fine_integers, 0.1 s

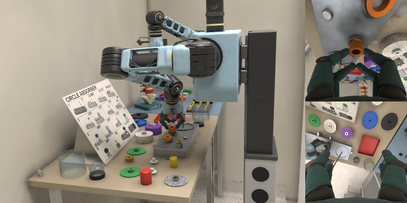R 363 -300 322, 1 0 -100, 34 -94 0, 112, tips 19 -66 131, 19 66 131, -19 66 131, -19 -66 131. L 258 -130 83, 15 -44 -88, 95 33 0, 27, tips 19 22 131, 19 -21 131, -19 -7 127, -19 8 127. Base. Camera -75 1166 506, 30 -93 -23, -95 -29 -5
36276,-29957,32220,-30934,-5385,-90,11170,1856,-6590,13114,1857,6574,13120,-1857,6572,13120,-1857,-6574,13120,25833,-13006,8342,15773,22163,-3976,2668,1856,2181,13115,1857,-2108,13068,-1857,-749,12672,-1857,810,12720,0,0,0

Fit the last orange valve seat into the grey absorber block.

36286,-29974,32219,-30931,-5383,-80,11170,1856,-6583,13117,1857,6567,13123,-1857,6567,13123,-1857,-6567,13123,25847,-12998,7696,15770,22165,-3980,1213,1856,1243,12818,1857,-586,12514,-1857,-694,12647,-1857,766,12683,-26,5,-1
